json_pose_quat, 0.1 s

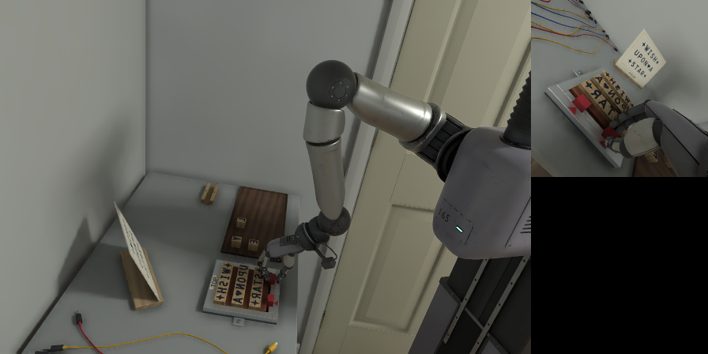R 375 -183 835, 5 -2 -100, 94 -34 6, 13, tips 12 26 105, 20 52 106, 5 52 105, -8 34 50. Base. Camera 681 500 1495, -30 -82 -48, -95 27 14
{"arm": {"position": [0.375, -0.183, 0.835], "rotation": [0.023, 0.820, 0.572, 0.017], "gripper": 0.013, "thumb": [0.012, 0.026, 0.105], "index": [0.020, 0.052, 0.106], "middle": [0.005, 0.052, 0.105], "ring": [-0.008, 0.034, 0.050]}, "base": [0.000, 0.000, 0.000]}

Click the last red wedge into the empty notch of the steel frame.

{"arm": {"position": [0.375, -0.183, 0.839], "rotation": [0.023, 0.820, 0.572, 0.016], "gripper": 0.017, "thumb": [0.012, 0.024, 0.105], "index": [0.020, 0.054, 0.106], "middle": [0.005, 0.054, 0.106]}}
